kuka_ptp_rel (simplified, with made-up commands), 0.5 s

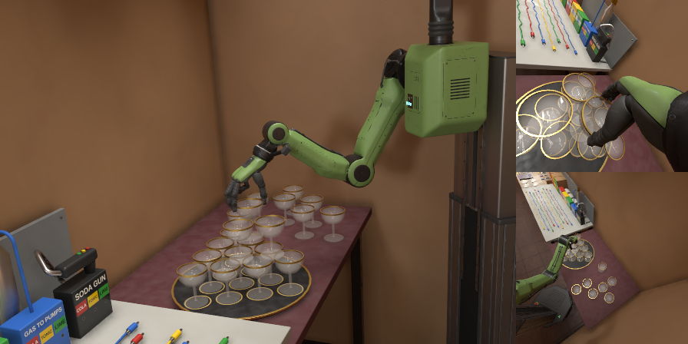R joints 26 -5 101 -91 -7, 592 -114 246, 0 0 -100, 99 14 0, 77, tips 15 2 125, 24 94 126, 7 93 125, -10 43 56. Torso joints 821. Base. Camera 829 1385 774, -17 -95 -28, -98 20 -8

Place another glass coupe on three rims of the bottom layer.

PTP_REL {A1 -0.75, A2 -0.02, A3 -1.00, A4 1.68, A5 -0.56}
GRIP(62.0)
